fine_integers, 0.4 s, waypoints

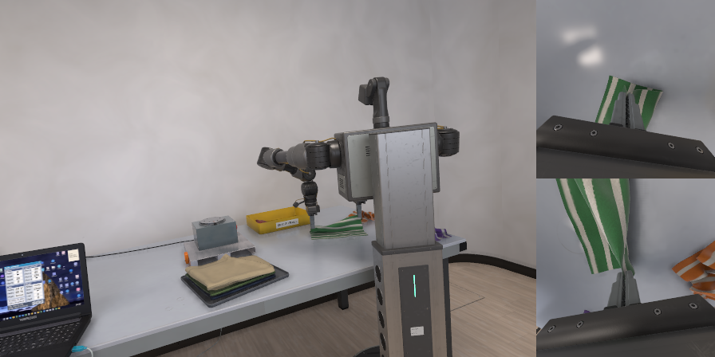R 465 7 89, 0 0 -100, 100 0 0, 2. L 431 272 63, 0 0 -100, 100 0 0, 3. Base. Camera -1228 448 545, 99 2 -12, 1 -99 -11
46524,705,8852,-22150,-22258,-20,240,43075,27222,6314,-22150,-22249,-35,285,0,0,0

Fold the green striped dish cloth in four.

43428,705,8937,-22111,-22262,47,4,41519,27289,5957,-22148,-22243,-27,550,-4,0,-2
